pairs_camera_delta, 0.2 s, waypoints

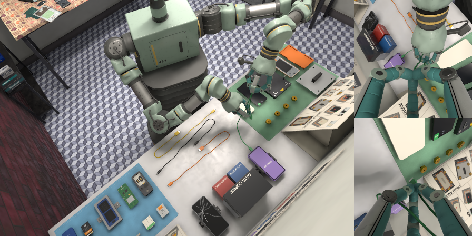R 317 -19 1097, 74 47 49, 65 -28 -71, 0, tips 0 -4 148, 5 5 149, -6 5 149. L 303 -107 964, -17 79 59, -49 -59 64, 0, tips 0 6 134, 5 -4 135, -7 -5 134. Base. Camera 1873, -12 -47 -87

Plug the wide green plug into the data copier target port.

R: grip=+19 thumb thumb_x=+0 thumb_y=+20 thumb_z=-12 index index_x=-23 index_y=-15 index_z=-17 middle middle_x=+22 middle_y=-14 middle_z=-17 | L: position x=+0 y=+0 z=+0 grip=+3 thumb thumb_x=+0 thumb_y=-13 thumb_z=-10 index index_x=-15 index_y=+9 index_z=-15 middle middle_x=+16 middle_y=+10 middle_z=-15 | base forward=+0 left=+0 turn_left=+0.0
